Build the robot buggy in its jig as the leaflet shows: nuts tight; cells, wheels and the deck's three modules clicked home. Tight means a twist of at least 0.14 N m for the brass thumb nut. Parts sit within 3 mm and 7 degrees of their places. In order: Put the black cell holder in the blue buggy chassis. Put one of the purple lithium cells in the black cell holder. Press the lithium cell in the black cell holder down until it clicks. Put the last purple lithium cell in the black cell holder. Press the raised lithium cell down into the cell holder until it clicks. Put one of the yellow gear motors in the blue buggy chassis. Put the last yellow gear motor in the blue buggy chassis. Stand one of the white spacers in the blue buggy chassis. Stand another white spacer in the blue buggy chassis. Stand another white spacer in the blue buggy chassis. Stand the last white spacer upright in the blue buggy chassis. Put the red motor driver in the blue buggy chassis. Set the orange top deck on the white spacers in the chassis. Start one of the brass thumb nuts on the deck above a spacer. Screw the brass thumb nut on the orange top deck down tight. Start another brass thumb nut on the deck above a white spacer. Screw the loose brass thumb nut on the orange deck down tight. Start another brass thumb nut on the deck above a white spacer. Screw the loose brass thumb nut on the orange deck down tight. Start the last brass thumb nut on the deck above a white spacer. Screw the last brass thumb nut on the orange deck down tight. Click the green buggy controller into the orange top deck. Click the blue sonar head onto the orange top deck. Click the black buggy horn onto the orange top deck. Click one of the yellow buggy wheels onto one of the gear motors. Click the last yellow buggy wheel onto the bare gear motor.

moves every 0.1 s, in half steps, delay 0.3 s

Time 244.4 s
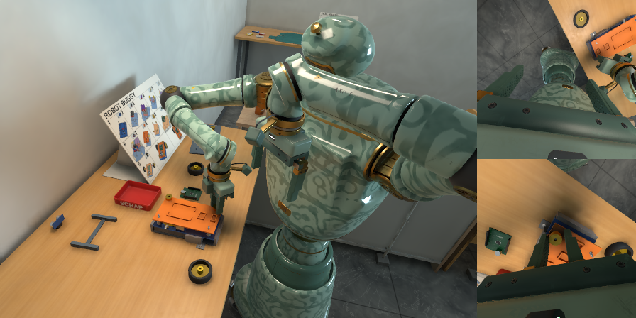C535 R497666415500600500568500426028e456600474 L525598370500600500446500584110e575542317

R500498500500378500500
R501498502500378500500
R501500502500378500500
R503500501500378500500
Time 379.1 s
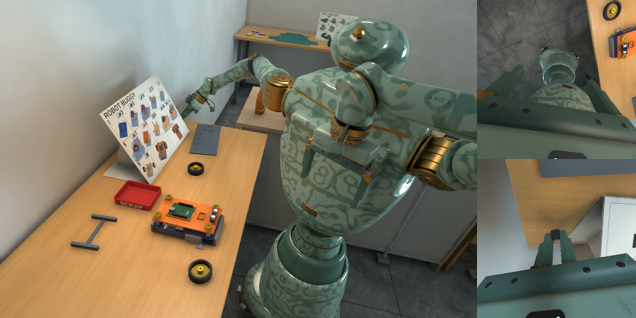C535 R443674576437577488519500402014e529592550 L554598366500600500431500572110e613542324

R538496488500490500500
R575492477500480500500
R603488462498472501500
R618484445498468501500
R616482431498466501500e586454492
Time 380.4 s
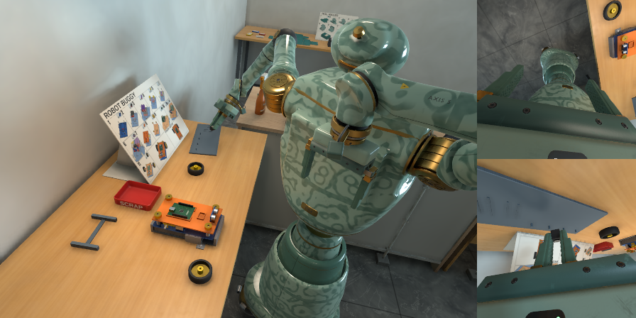C535 R487666539451577459565501424014e550561545 L554598366500600500431500572110e613542324

R432524392500466500500
R415534413500466500500
R402542433500466500500
R403544452500470500500
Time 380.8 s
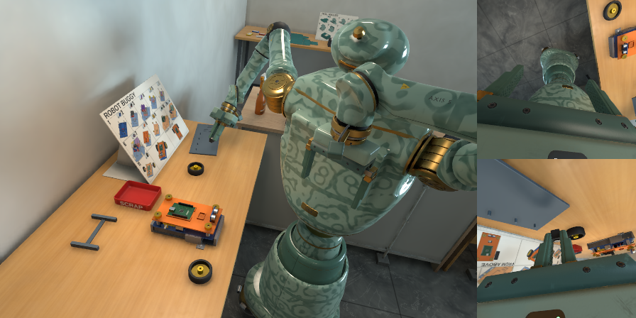C535 R483667513463577448582500442014e536562546 L554598366500600500431500572110e613542324

R425536471501478502500
R452522486501486502500
R477510497
R494506501
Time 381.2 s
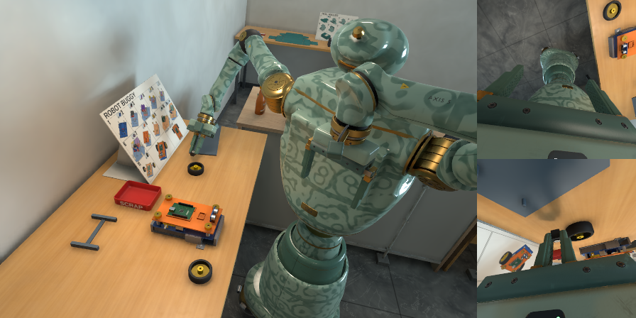C535 R463676499477577440593499463014e511572543 L554598366500600500431500572110e613542324

hold
hold
hold
R500500500
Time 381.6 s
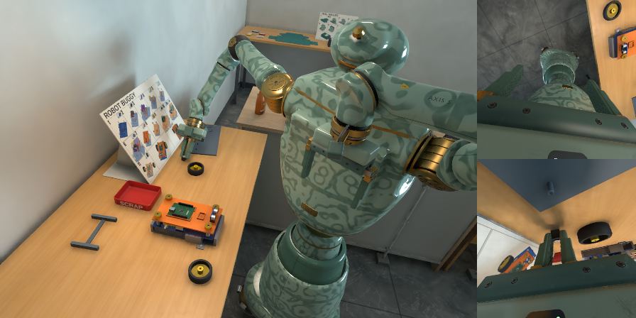C535 R459679498479577439594500467014e508575542 L554598366500600500431500572110e613542324

R500502500
R500504500
R501506502
R501506502
R500506500
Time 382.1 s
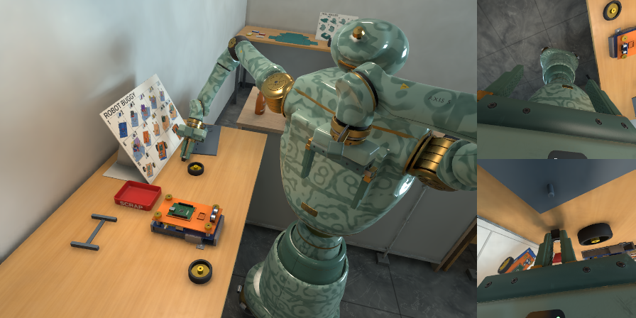C535 R459679498479577439594500467014e508575542 L554598366500600500431500572110e613542324

R500504500
R500500500
hold
hold
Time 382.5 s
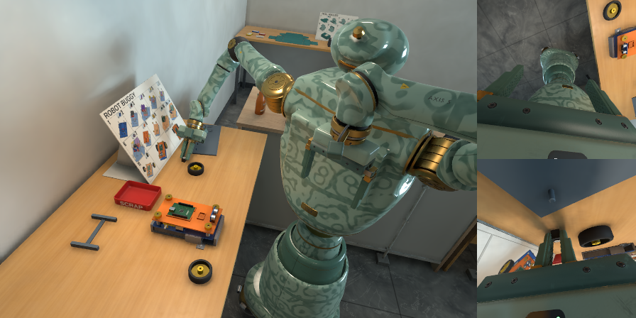C535 R459680499479577439594500467014e508576542 L554598366500600500431500572110e613542324

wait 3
R502500499500500500511
hold
R500498500
R500492500
